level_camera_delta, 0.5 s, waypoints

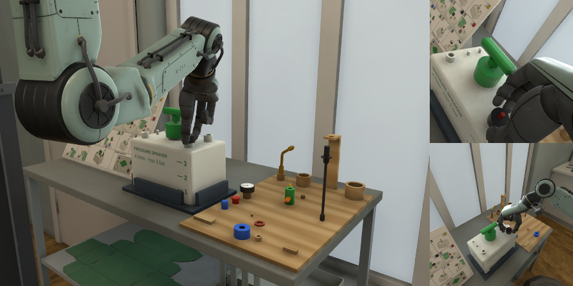R -66 202 894, -17 99 2, 17 1 99, 34, tips 19 29 149, 31 82 150, 8 82 150, -13 48 80. Base. Camera 385, 0 24 97, 100 1 0

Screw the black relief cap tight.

R501499501500490500499t500500500i500498500m500501500r500500500 B500500500
